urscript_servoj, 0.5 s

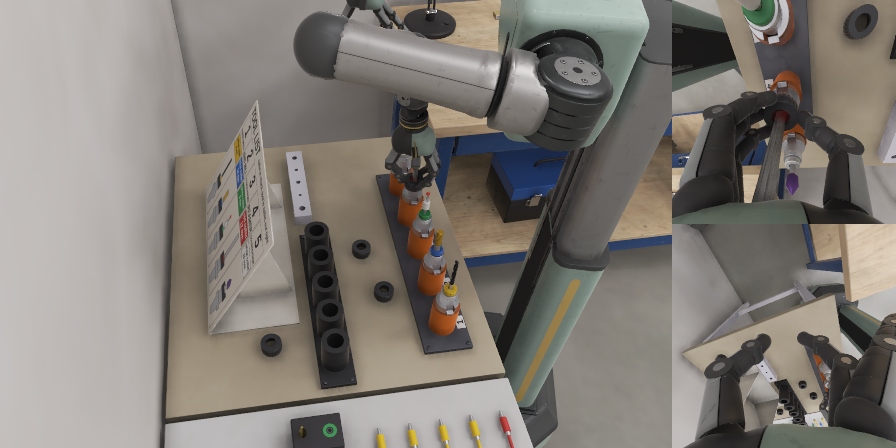R joints 126 69 -129 123 -80 8 -39, 417 -370 1134, 0 1 -100, -100 1 0, 30, tips 0 -24 145, 23 103 129, 0 23 147, -23 99 133. L joints 97 -3 -118 124 -59 -5 35, 260 -24 1005, -9 0 -100, 100 4 -9, 35, tips 0 23 144, 23 -17 144, 0 -29 147, -23 -18 145. Torso joints 905. Base. Camera 289 984 1951, 9 -66 -74, -99 -15 1
servoj([2.2018, 1.2070, -2.2432, 2.1494, -1.3907, 0.1407, -0.6801]) # right
rq_move(194) # right
set_thumb([0.000, -0.024, 0.145]) # right
set_index([0.023, 0.103, 0.129]) # right
set_middle([0.000, 0.023, 0.147]) # right
set_ring([-0.023, 0.099, 0.133]) # right
servoj([1.6980, -0.0593, -2.0584, 2.1562, -1.0370, -0.0847, 0.6114]) # left
rq_move(185) # left
set_thumb([0.000, 0.023, 0.144]) # left
set_index([0.023, -0.017, 0.144]) # left
set_middle([0.000, -0.029, 0.147]) # left
set_ring([-0.023, -0.018, 0.145]) # left
set_torso([0.905])
set_base([0.000, 0.000, 0.0000])

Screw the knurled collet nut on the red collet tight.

servoj([2.1984, 1.2053, -2.2442, 2.1498, -1.3874, 0.1380, -0.6781]) # right
rq_move(195) # right
set_index([0.023, 0.102, 0.130]) # right
set_middle([0.000, 0.023, 0.146]) # right
set_ring([-0.023, 0.103, 0.129]) # right
servoj([1.7742, -0.1932, -2.1009, 2.1201, -1.0117, -0.0210, -0.3689]) # left
rq_move(215) # left
set_thumb([0.000, 0.004, 0.137]) # left
set_index([0.023, -0.013, 0.143]) # left
set_middle([0.000, -0.009, 0.142]) # left
set_ring([-0.023, -0.014, 0.143]) # left
set_torso([0.907])
set_base([0.000, 0.000, -0.0001])
